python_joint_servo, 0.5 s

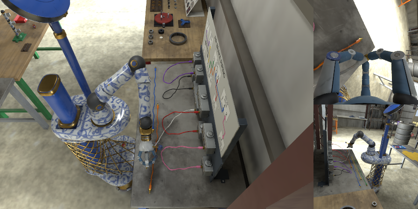R joints -31 53 -65 133 49 -1 83, 373 -322 133, 4 -76 -65, -84 -38 39, 14, tips 0 -14 131, 14 6 132, -13 7 132. Torso joints 572. Base. Camera 475 -745 1305, -4 59 -81, 100 3 -3
arm.servo_j([-0.547, 0.928, -1.129, 2.324, 0.863, -0.020, 1.454])
arm.gripper.move(0.014)
arm.move_thumb(0.000, -0.014, 0.131)
arm.move_index(0.014, 0.006, 0.132)
arm.move_middle(-0.013, 0.007, 0.132)
torso.move(0.572)
base.move(0.000, 0.000, 0.000)

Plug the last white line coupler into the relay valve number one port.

arm.servo_j([-0.572, 0.539, -1.186, 2.316, 0.602, 0.075, 1.199])
arm.gripper.move(0.000)
arm.move_thumb(0.000, -0.010, 0.129)
arm.move_index(0.007, 0.004, 0.127)
arm.move_middle(-0.005, 0.003, 0.127)
